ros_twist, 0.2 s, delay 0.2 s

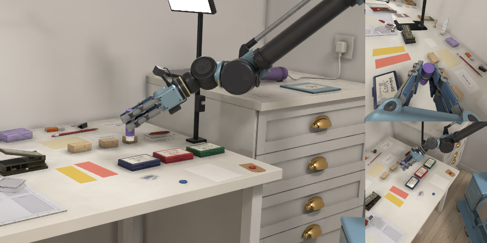R 346 809 104, -18 82 -54, 98 21 0, 25. Camera -1314 484 492, 97 10 -22, 11 -99 3

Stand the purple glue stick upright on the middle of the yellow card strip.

twist: {linear: {x: -0.186, y: 0.087, z: 0.005}, angular: {x: 0.00, y: 0.00, z: 0.23}}
gripper: {position: 0.019}
